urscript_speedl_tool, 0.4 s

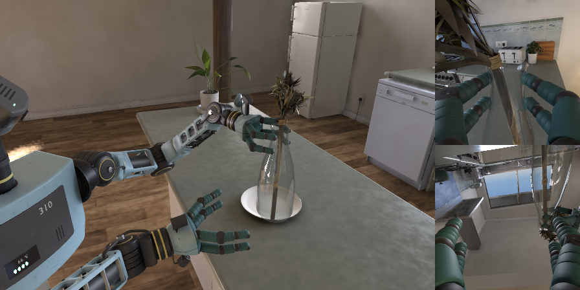R 23 435 552, 92 -12 38, -40 -13 91, 112, tips 19 -66 131, 19 66 131, -19 66 131, -19 -66 131. L 155 338 748, 67 6 -74, -74 8 -66, 35, tips 19 25 130, 19 -26 131, -19 -31 131, -19 31 131. Camera 1542, 0 43 90, 100 0 0

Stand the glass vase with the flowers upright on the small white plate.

speedl(in_tool([0.000, -0.001, 0.000, 0.00, 0.00, 0.00]), a=5) # right
rq_move(0) # right
set_thumb([0.000, 0.000, 0.000]) # right
set_index([0.000, 0.000, 0.000]) # right
set_middle([0.000, 0.000, 0.000]) # right
set_ring([0.000, 0.000, 0.000]) # right
speedl(in_tool([-0.046, -0.115, -0.099, 0.00, 0.04, -0.08]), a=5) # left
rq_move(208) # left
set_thumb([0.000, 0.000, 0.000]) # left
set_index([0.000, 0.002, -0.003]) # left
set_middle([0.000, 0.000, 0.000]) # left
set_ring([0.000, 0.000, 0.000]) # left
